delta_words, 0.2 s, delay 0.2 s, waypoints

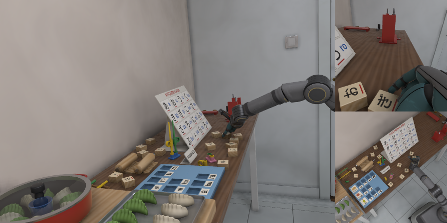R 261 380 1325, -49 76 43, 65 -1 76, 30, tips 13 10 105, 13 68 106, 5 37 62. Base. Camera 404, -2 18 98, 99 10 0

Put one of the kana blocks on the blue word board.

R down 2 away 1 cw 1 close 9t500506500i500491500m500499500
